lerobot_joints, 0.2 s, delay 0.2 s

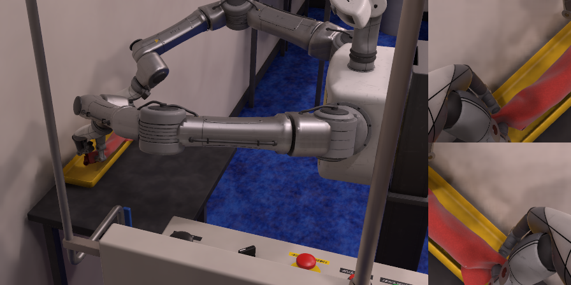R joints 93 42 -99 71 -103 45 -126, 768 -99 56, -1 0 -100, 99 10 -1, 0, tips 18 40 122, 20 55 122, 7 49 68, -11 46 60. L joints 89 42 -93 67 -98 43 -143, 780 99 56, -1 1 -100, -97 24 1, 0, tips 18 -40 122, 20 -55 122, 7 -49 68, -11 -46 60. Torso joints 630. Base. Camera 49 1444 1067, 22 -81 -54, -96 -26 1
{"right_j1.pos": 93.3, "right_j2.pos": 41.8, "right_j3.pos": -99.4, "right_j4.pos": 71.0, "right_j5.pos": -102.8, "right_j6.pos": 45.1, "right_j7.pos": -125.9, "right_grip.pos": 0, "right_thumb_x.pos": 17.9, "right_thumb_y.pos": 39.7, "right_thumb_z.pos": 122.3, "right_index_x.pos": 20.2, "right_index_y.pos": 55.1, "right_index_z.pos": 121.8, "right_middle_x.pos": 7.0, "right_middle_y.pos": 48.7, "right_middle_z.pos": 67.9, "right_ring_x.pos": -10.8, "right_ring_y.pos": 46.3, "right_ring_z.pos": 60.4, "left_j1.pos": 88.9, "left_j2.pos": 42.1, "left_j3.pos": -93.4, "left_j4.pos": 66.7, "left_j5.pos": -98.4, "left_j6.pos": 43.4, "left_j7.pos": -142.7, "left_grip.pos": 0, "left_thumb_x.pos": 17.9, "left_thumb_y.pos": -39.7, "left_thumb_z.pos": 122.4, "left_index_x.pos": 20.1, "left_index_y.pos": -55.3, "left_index_z.pos": 122.3, "left_middle_x.pos": 7.1, "left_middle_y.pos": -48.7, "left_middle_z.pos": 67.9, "left_ring_x.pos": -10.9, "left_ring_y.pos": -46.3, "left_ring_z.pos": 60.4, "t1.pos": 629.8, "forward.pos": 0.0, "left.pos": 0.0, "turn_left.pos": 0.0}

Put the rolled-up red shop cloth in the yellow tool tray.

{"right_j1.pos": 89.1, "right_j2.pos": 37.6, "right_j3.pos": -98.9, "right_j4.pos": 62.0, "right_j5.pos": -102.1, "right_j6.pos": 41.5, "right_j7.pos": -130.6, "right_grip.pos": 0, "right_thumb_x.pos": 20.9, "right_thumb_y.pos": 62.8, "right_thumb_z.pos": 111.2, "right_index_x.pos": 24.0, "right_index_y.pos": 36.0, "right_index_z.pos": 109.3, "right_middle_x.pos": 6.9, "right_middle_y.pos": 48.1, "right_middle_z.pos": 68.2, "right_ring_x.pos": -10.8, "right_ring_y.pos": 46.1, "right_ring_z.pos": 60.6, "left_j1.pos": 84.8, "left_j2.pos": 37.1, "left_j3.pos": -92.2, "left_j4.pos": 56.4, "left_j5.pos": -96.5, "left_j6.pos": 40.0, "left_j7.pos": -149.5, "left_grip.pos": 0, "left_thumb_x.pos": 19.9, "left_thumb_y.pos": -63.7, "left_thumb_z.pos": 110.4, "left_index_x.pos": 24.2, "left_index_y.pos": -35.1, "left_index_z.pos": 108.8, "left_middle_x.pos": 7.1, "left_middle_y.pos": -48.1, "left_middle_z.pos": 68.2, "left_ring_x.pos": -10.9, "left_ring_y.pos": -45.9, "left_ring_z.pos": 60.8, "t1.pos": 630.1, "forward.pos": -0.1, "left.pos": 0.0, "turn_left.pos": 0.0}
